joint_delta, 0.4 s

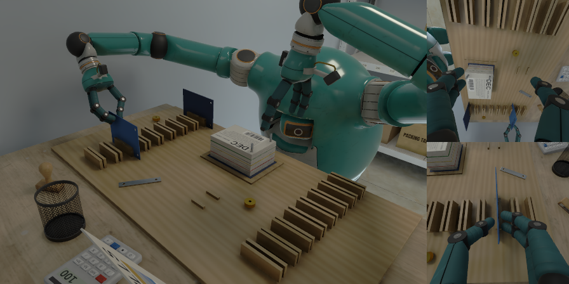R joints 97 90 -58 75 136 -90 13, 540 -338 109, -1 65 -76, 100 1 0, 10, tips 0 -14 146, 12 13 147, -12 13 147. L joints 132 73 -57 116 -57 100 87, 382 122 216, 7 -15 -99, 100 8 6, 116, tips 0 67 145, 12 -66 147, -12 -65 147. Torso joints 375. Base. Camera 962 488 512, -62 -62 -48, -71 70 2

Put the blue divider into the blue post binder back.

R497501500501500503498490t500508500i500492500m500492500 L576406478576376484628501t500500501i500500500m500499500
